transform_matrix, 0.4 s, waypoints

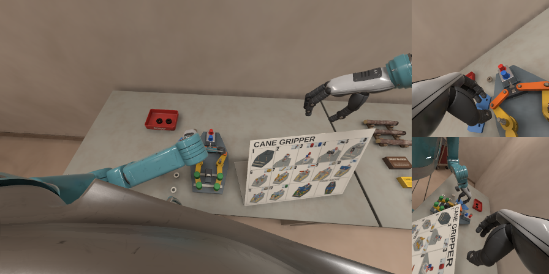R 464 -210 1112, 0 0 -100, 19 98 0, 44, tips 15 17 124, 24 76 125, 7 76 125. L 377 146 884, 1 0 -100, -85 -53 -1, 28, tips 15 -26 125, 25 -68 126, 6 -68 126. Base. Head 16 57. Camera 112 19 1425, 52 15 -84, 27 -96 0
right matrix: -0.982 0.189 0.005 0.464 0.189 0.982 0.004 -0.210 -0.004 0.005 -1.000 1.112; gripper: 0.044; thumb: 0.015 0.017 0.124; index: 0.024 0.076 0.125; middle: 0.007 0.076 0.125
left matrix: 0.525 -0.851 0.006 0.377 -0.851 -0.525 0.002 0.146 0.002 -0.006 -1.000 0.884; gripper: 0.028; thumb: 0.015 -0.026 0.125; index: 0.025 -0.068 0.126; middle: 0.006 -0.068 0.126
base: 0.000 0.000 0.000
head: 0.278 1.001

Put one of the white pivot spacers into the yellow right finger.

right matrix: -0.982 0.189 0.005 0.464 0.189 0.982 0.003 -0.210 -0.005 0.004 -1.000 1.112; middle: 0.007 0.077 0.125
left matrix: 0.048 -0.999 0.002 0.299 -0.999 -0.048 0.003 0.193 -0.003 -0.002 -1.000 0.828; thumb: 0.015 -0.025 0.125; index: 0.024 -0.068 0.125; middle: 0.006 -0.069 0.126
